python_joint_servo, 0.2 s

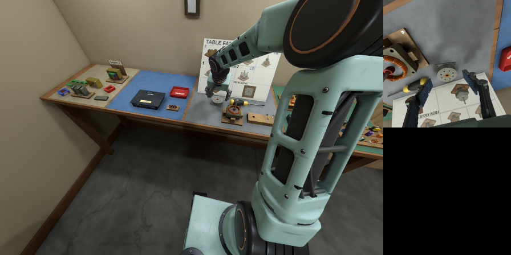R joints -5 24 18 102 -34 35 50, 608 142 63, 45 -5 -89, 10 100 -1, 90. Torso joints 194. Base. Camera -6 152 522, 61 14 -78, 22 -98 0
arm.servo_j([-0.080, 0.414, 0.316, 1.784, -0.599, 0.606, 0.879])
arm.gripper.move(0.090)
torso.move(0.194)
base.move(0.000, 0.000, 0.000)

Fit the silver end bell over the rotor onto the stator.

arm.servo_j([-0.083, 0.425, 0.305, 1.792, -0.615, 0.576, 0.885])
